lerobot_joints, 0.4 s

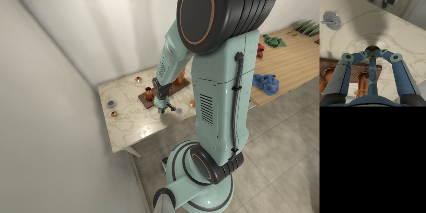R joints -4 20 134 0 22 -77, 342 24 78, -1 1 -100, 16 99 0, 10, tips 0 -13 146, 12 6 147, -11 6 147. Torso joints 315. Base. Camera 30 181 701, 47 -22 -86, -42 -91 0
{"j1.pos": -3.7, "j2.pos": 20.2, "j3.pos": 133.6, "j4.pos": 0.1, "j5.pos": 21.9, "j6.pos": -77.0, "grip.pos": 7, "thumb_x.pos": 0.0, "thumb_y.pos": -13.5, "thumb_z.pos": 146.3, "index_x.pos": 11.7, "index_y.pos": 6.3, "index_z.pos": 146.6, "middle_x.pos": -11.2, "middle_y.pos": 6.2, "middle_z.pos": 147.1, "t1.pos": 314.6, "forward.pos": 0.0, "left.pos": 0.0, "turn_left.pos": 0.0}

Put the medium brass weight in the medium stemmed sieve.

{"j1.pos": 11.9, "j2.pos": 18.2, "j3.pos": 135.6, "j4.pos": 1.9, "j5.pos": 22.1, "j6.pos": -94.2, "grip.pos": 0, "thumb_x.pos": 0.0, "thumb_y.pos": -5.2, "thumb_z.pos": 142.4, "index_x.pos": 0.1, "index_y.pos": -0.1, "index_z.pos": 140.5, "middle_x.pos": 0.0, "middle_y.pos": 0.8, "middle_z.pos": 141.5, "t1.pos": 314.6, "forward.pos": 0.0, "left.pos": 0.0, "turn_left.pos": 0.0}
